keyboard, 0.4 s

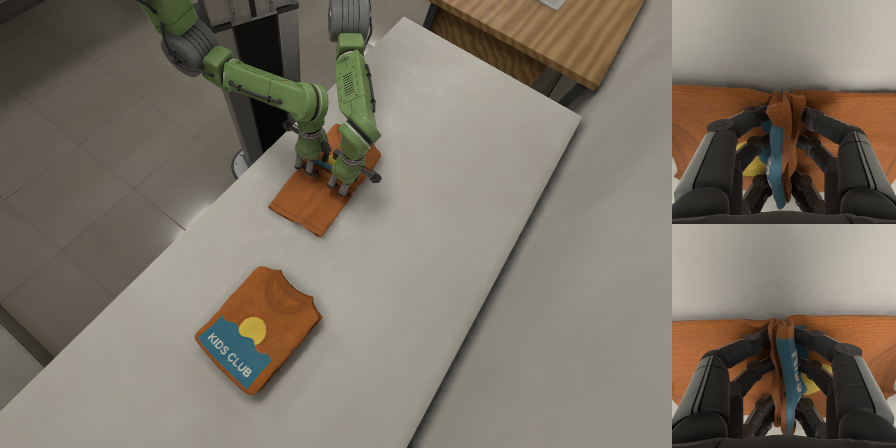R -3 805 501, 7 100 -2, 54 -2 84, 15, tips 18 -17 144, 18 13 143, -18 15 144, -18 -16 144. L 84 804 443, -4 100 4, -55 1 -83, 14, tips 18 17 145, 18 -13 143, -18 -14 144, -18 15 144. Base. Camera 1622, 7 93 36, 100 -8 0

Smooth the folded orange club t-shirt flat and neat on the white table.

R> r3 z6 thumb 0 -2 2 index 0 4 2 middle 0 4 3 ring 0 -5 3 L> r3 z5 thumb 0 2 2 index 0 -4 2 middle 0 -4 3 ring 0 5 3
